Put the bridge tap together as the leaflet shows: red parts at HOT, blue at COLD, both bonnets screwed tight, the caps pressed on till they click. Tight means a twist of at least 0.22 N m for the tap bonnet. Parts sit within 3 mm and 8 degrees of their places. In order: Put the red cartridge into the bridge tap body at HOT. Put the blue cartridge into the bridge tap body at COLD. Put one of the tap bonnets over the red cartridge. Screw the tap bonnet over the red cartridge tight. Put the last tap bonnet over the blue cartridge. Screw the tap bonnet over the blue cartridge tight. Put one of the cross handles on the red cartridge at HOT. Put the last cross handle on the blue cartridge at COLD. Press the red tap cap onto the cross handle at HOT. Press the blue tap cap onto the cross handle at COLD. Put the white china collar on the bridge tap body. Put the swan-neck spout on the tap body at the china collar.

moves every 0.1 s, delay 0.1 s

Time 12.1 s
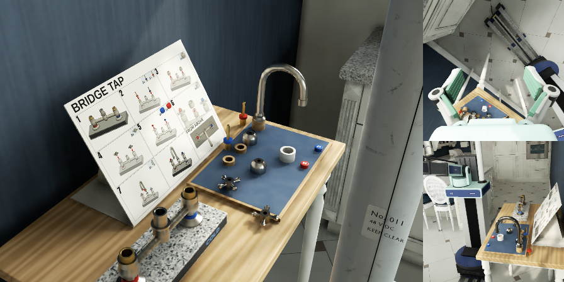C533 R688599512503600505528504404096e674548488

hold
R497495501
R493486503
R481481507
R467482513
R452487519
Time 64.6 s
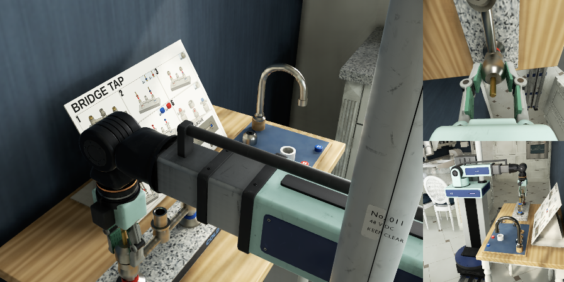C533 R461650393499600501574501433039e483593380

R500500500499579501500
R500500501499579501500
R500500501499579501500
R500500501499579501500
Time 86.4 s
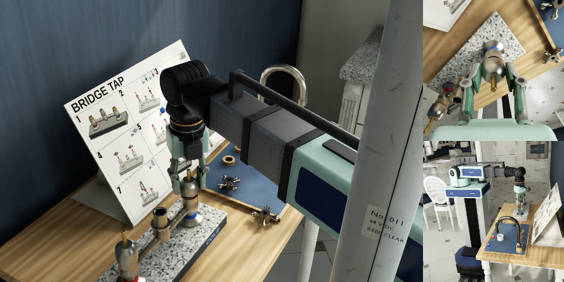C533 R487648437500600501594500533040e503592417

hold
hold
R500504500500522500500
R500504499500545500500
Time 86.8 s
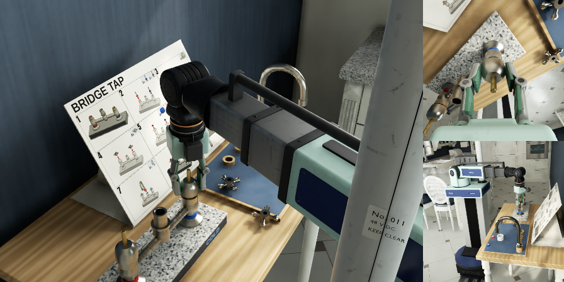C533 R487648437500600501594500533040e503592417

R500504499500565501500
R500504499500573501500
R500504499500576501500
R500504499500578501500
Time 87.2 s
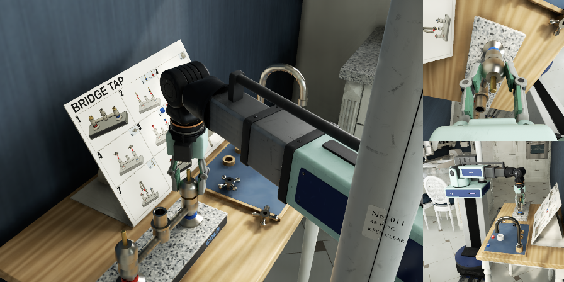C533 R487648437500600501596500472040e503592417

R500504499500578501500
R500504499500578501500
R499504499500578501500
R499504499500578501500
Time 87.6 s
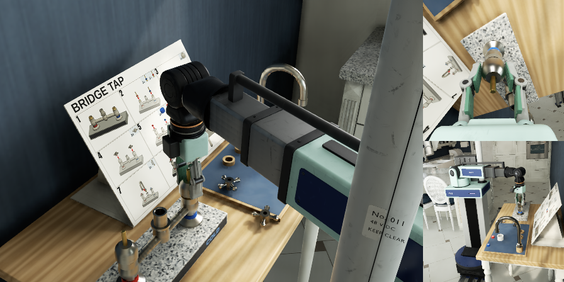C533 R487648436500600501536501407040e503592417

R499504499500578501500
R499504499500578501500
R499504500500578501500
R499504500500578501500
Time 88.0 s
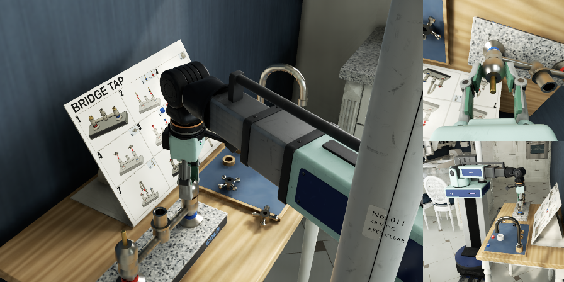C533 R487648436500600501467501406040e503592417

R499504500500578501500
R499504500500578501500
R499504500500578501500
R499504500500578501500
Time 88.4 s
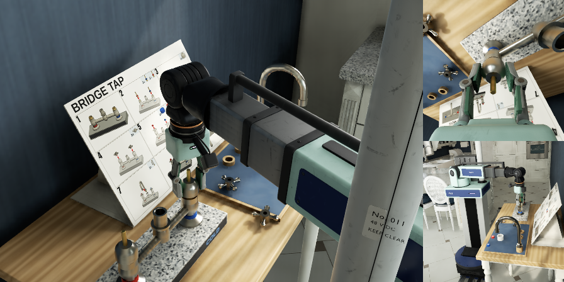C533 R487648436500600501409501459040e503592416

R499504500500578501500
R499504500500578501500
R499504501500578501500
R499504501500578501500
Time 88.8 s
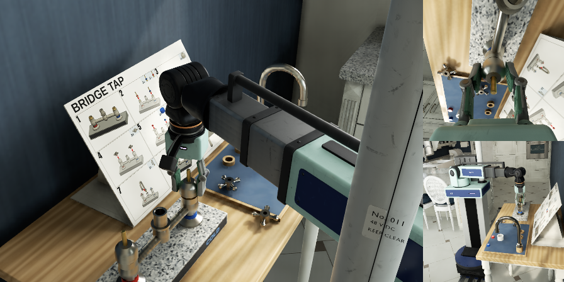C533 R487648436501600501412500547040e502592417

R499504501500578501500
R500504501501578501500
R500504501501578501500
R500503501501578501500
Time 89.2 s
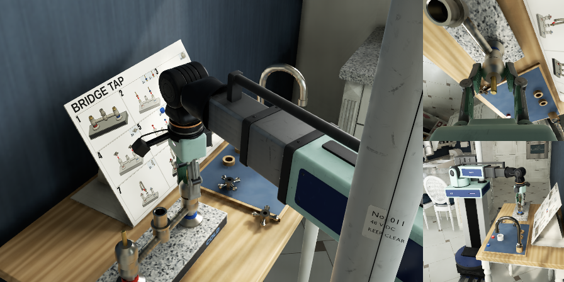C533 R487648436501600500464500593040e502592417

R500503500501579501500
R500503500501575501500
R500503500501556501500
hold
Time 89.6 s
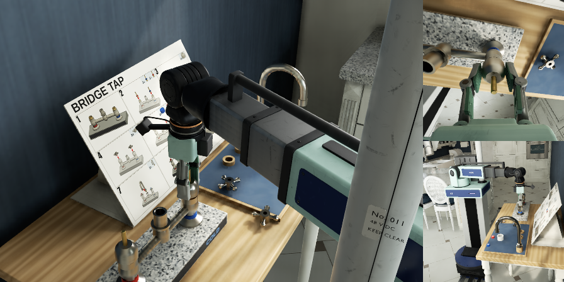C533 R487648436500600500548500588040e503592417

R500503500500515500500
hold
hold
hold
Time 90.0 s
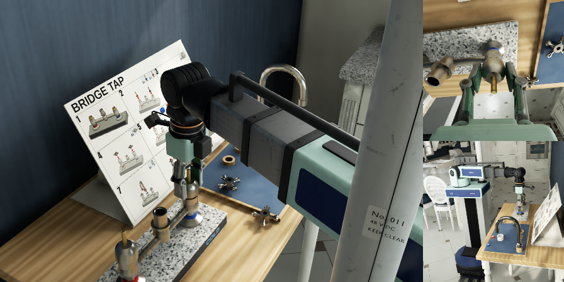C533 R487648436499600501559500581040e503592417

R500500500500500500500
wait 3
R500500500500500500514
R500500500500500500513
hold
hold
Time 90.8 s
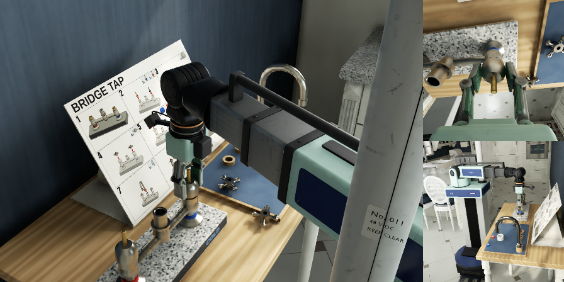C533 R487648437499600501559500581053e503592417

R500500500500498500500
R500502500500482499500
R500503500500459499500
R500503499500439499500
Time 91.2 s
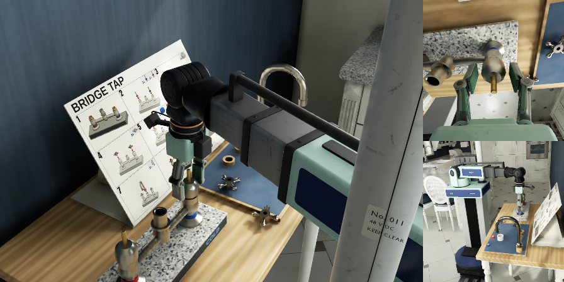C533 R487648437500600501552500585053e503593417

R500502499500427499500
R500501499500423500500
R500501500500421500500
R500501500500421500500
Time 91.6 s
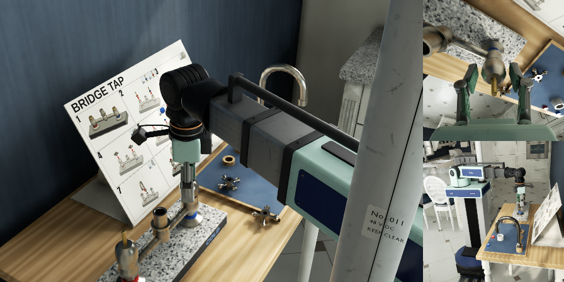C533 R487649436500600501492499600053e503593416

R500500500500421499500
R500500500500421499500
R500500500500420499500
R500500500500420499500
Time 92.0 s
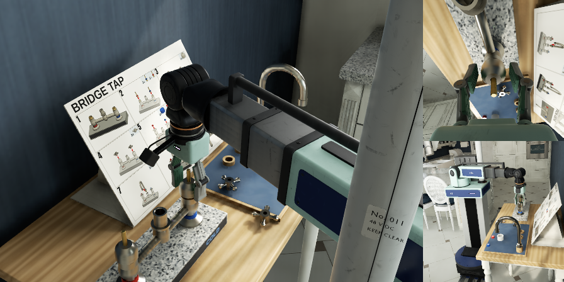C533 R487649436500600501415500553053e503593416

R500500500500420500500
R500500500500421500500
R500500500500421500500
R500500500500421499500
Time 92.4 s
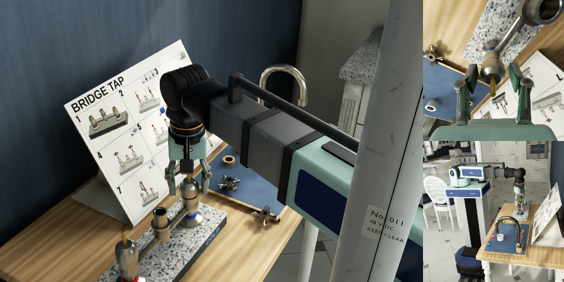C533 R487649436500600501404500472053e503593416

R500500500500420499500
R500500500500420499500
R501500500500420499500
R501500500500421500500
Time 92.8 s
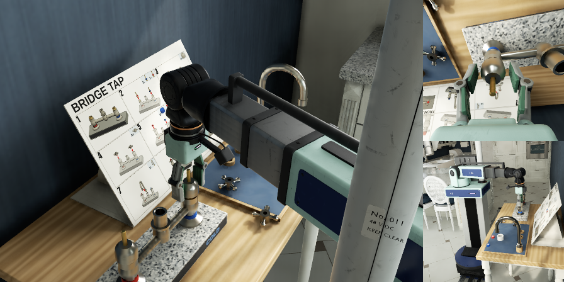C533 R487649436500600501456500410053e503593417

R501500500500421500500
R500500500500421500500
R500500500501422499500
R500500500501439499500
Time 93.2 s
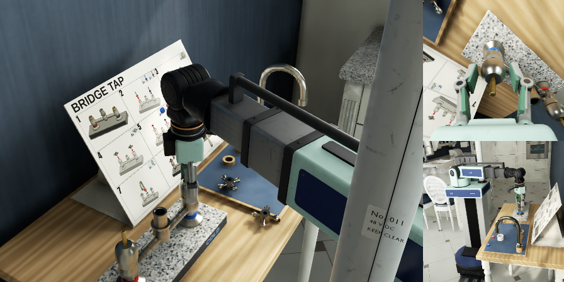C533 R487649436500600500537500407053e503593417

R500500500500462500500
R500500500500482500500
R500500500500493500460
R500500500500498500460
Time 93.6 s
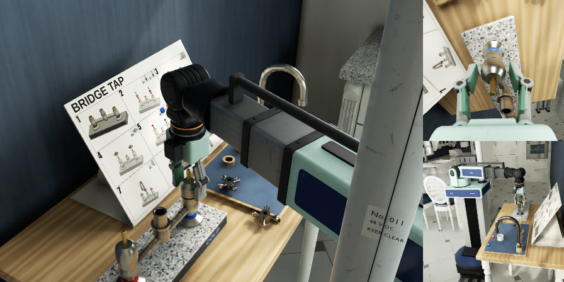C533 R487649436500600501572501431053e503593416

R500500500500500500460
R500500500500500500460
R500500500500502500490
R500500500500519500490
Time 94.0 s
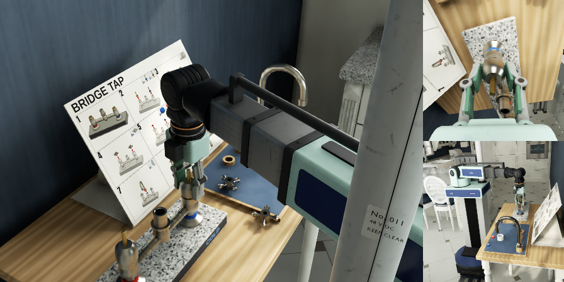C533 R487649436500600501573501432040e503593416

R500500500500542500490
R500500500500562500500
R500501500500573501500
R500501500500577501500
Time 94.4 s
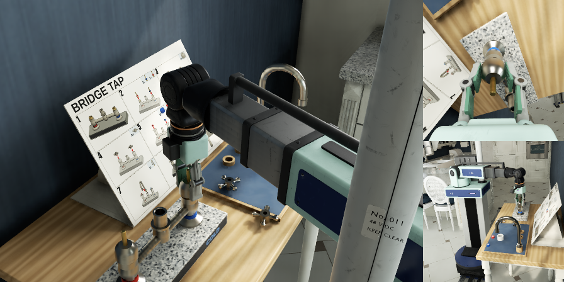C533 R487649436500600501548501412040e503593416

R500501500500579501500
R500501499500579501500
R500501499500579501500
R500501499500579501500
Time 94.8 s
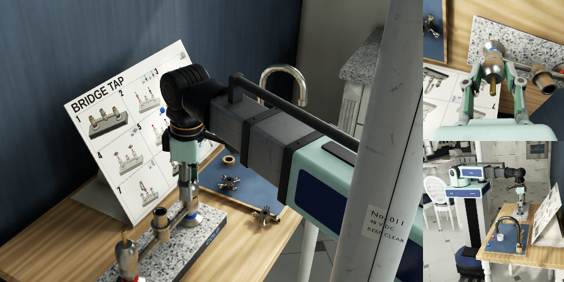C533 R487649436500600501469501405040e503593417

R499501499500580501500
R499501499500580501500
R499501499500580501500
R499501500500580501500
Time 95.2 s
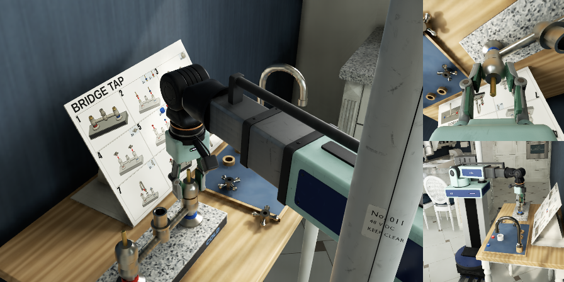C533 R487649436500600501405501469040e503593416

R499501500500580501500
R499501500500580502500
R499501500500579502500
R499500500500579502500
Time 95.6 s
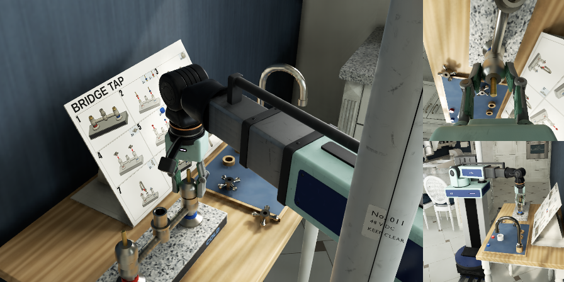C533 R487649436501600501408500540040e502593416

R499500500500579502500
R499500500500580502500
R499500500501580501500
R499500500501580501500
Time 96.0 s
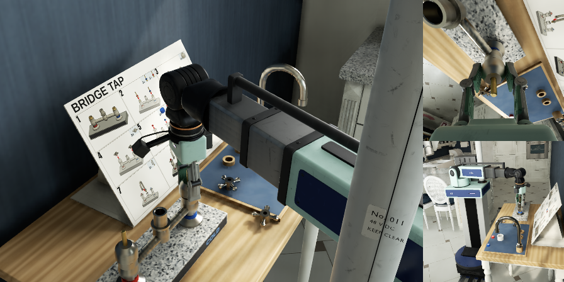C533 R487649436500600500478500598040e503593417

R499500500501578501500
R499500500501561501500
R499500500501538501500
hold
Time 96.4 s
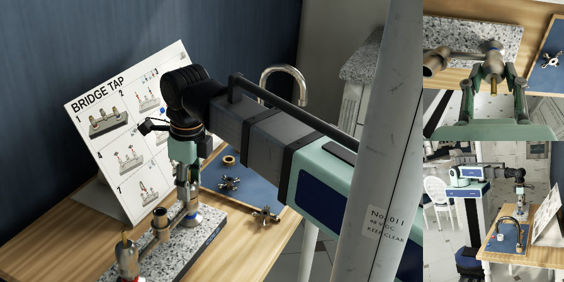C533 R487649436500600500551500586040e503593417

R499500500501507500500
hold
hold
hold
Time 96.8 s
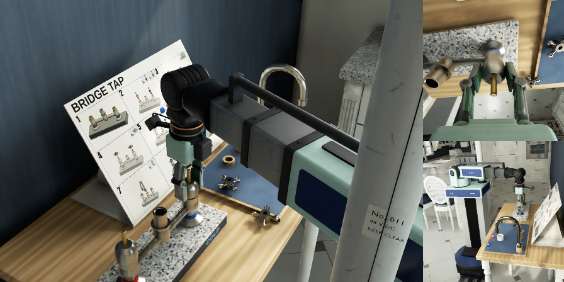C533 R487649436500600500560500580040e503593417

R499500500501499500514
hold
hold
hold
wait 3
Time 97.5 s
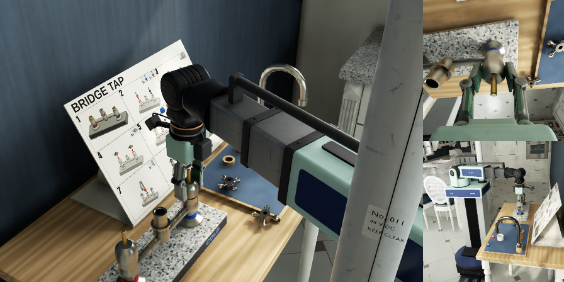C533 R487649436500600500560500580053e503593417

hold
R500500500500499500500
R500500500500482500500
R500500500500459500500
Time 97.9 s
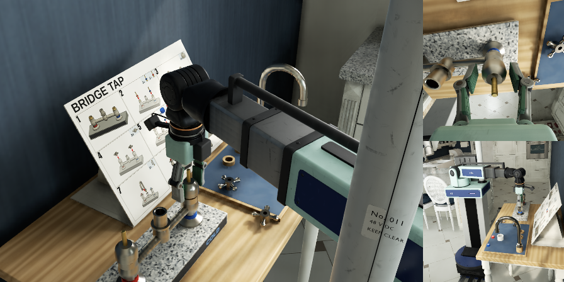C533 R487649436500600501557499582054e503593416

R500500500500438499500
R500500500500427499500
R500500500500423499500
R500500500500421499500
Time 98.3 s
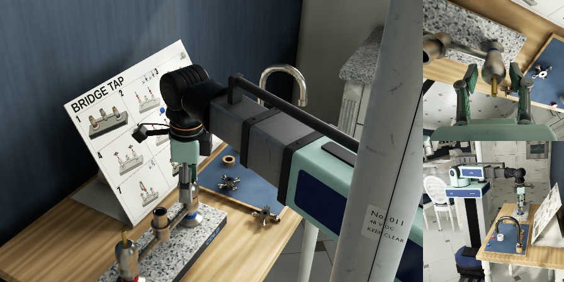C533 R487649436500600501503499600054e503593416

R500500500500421499500
R500500500500420500500
R500500500500420500500
R500500500500420500500
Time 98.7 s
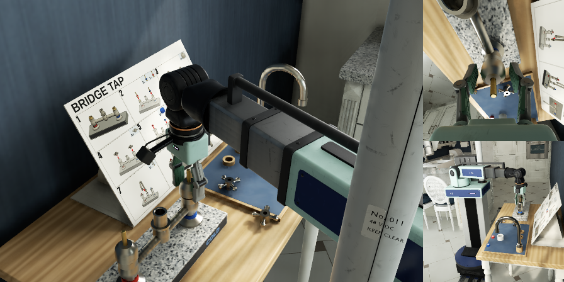C533 R487649436500600501428499569054e503593416

R500500499500421499500
R500500499500421499500
R501500500500421499500
R501500500500420499500
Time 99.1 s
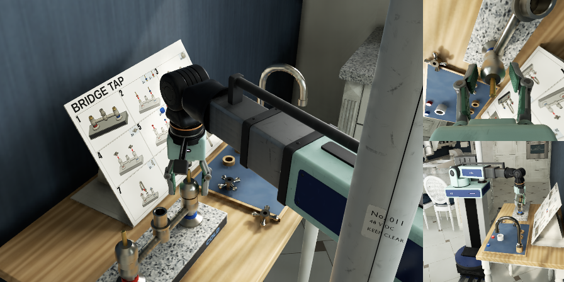C533 R487649436500600501400500493054e503593416

R501500500500420499500
R500500500500420499500
R500500500500421499500
R500500500500421500500
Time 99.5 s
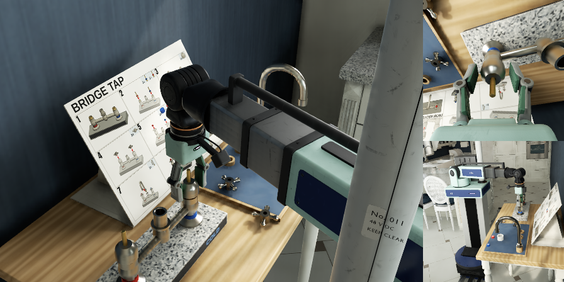C533 R487649436500600501438501421054e503593416

R500500500500421500500
R500500500500420500500
R500500501500420499500
R500500501500422499500
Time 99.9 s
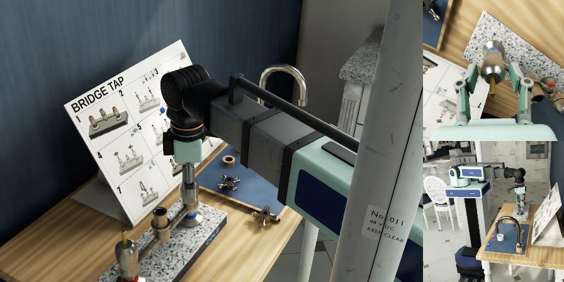C533 R487649436500600501527501404054e503593416

R500500501500439499500
R500500500500462500500
hold
R500500500500494500460
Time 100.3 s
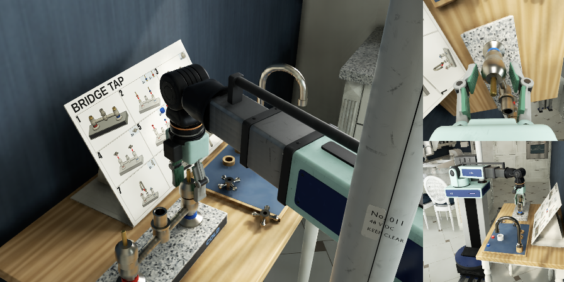C533 R487649436500600501571500429054e503593417

R500500500500498500460
R500500500500500500460
R500500500500500500460
R500500500500500500490
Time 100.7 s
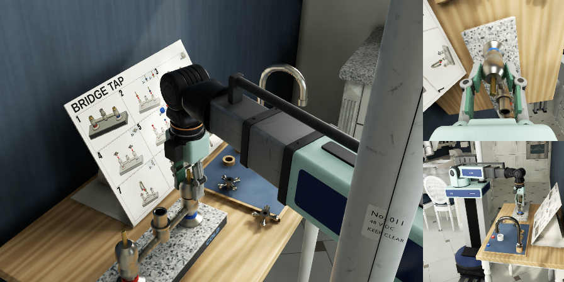C533 R487649436500600501573500431039e503593417

R500500500500500500490
R500500500500502500490
R500500500500519500500
R500500500500542500500
R500500500500562501500
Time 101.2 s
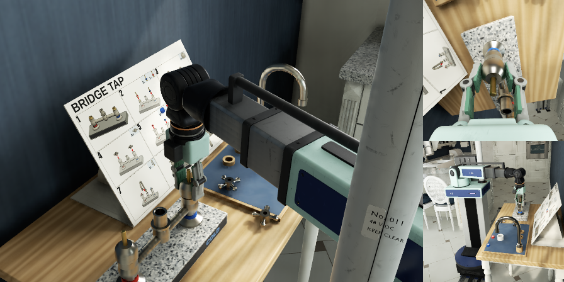C533 R487649436500600501567500426039e503593417

R500500500500573501500
R500500500500577501500
R500500499500578501500
R500500499500579501500
